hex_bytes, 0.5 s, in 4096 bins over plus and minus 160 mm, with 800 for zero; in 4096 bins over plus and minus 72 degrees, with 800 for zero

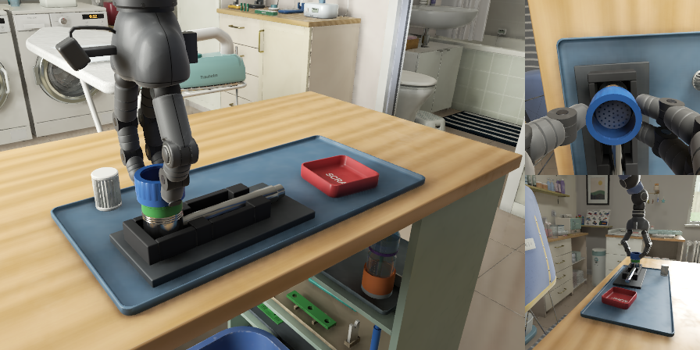R -110 217 460, 0 100 0, -54 0 84, 43, tips 0 -34 175, 15 32 178, -15 32 177. Camera 321, 1 42 91, 100 -2 0

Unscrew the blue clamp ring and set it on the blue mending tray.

7799AA6BF80580B9B8CF9800800800800800800800800800
